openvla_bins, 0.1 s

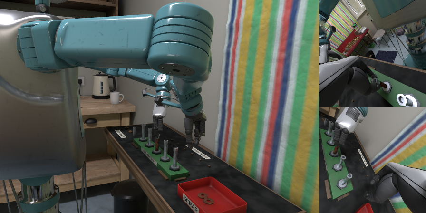R 110 119 781, -3 98 21, 57 -16 80, 13, tips 15 27 125, 15 67 126, 7 43 74. L -9 109 959, -4 97 22, 5 -22 97, 4, tips 15 -32 124, 16 -58 125, 6 -44 72. Base. Camera 422, 4 -98 -21

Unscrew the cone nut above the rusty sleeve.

128 128 128 128 128 128 36 128 128 128 128 128 128 128 128 128 128 128 128 130 95 121 0 128 128 128 128 128 128 128 128 127 128 128 128
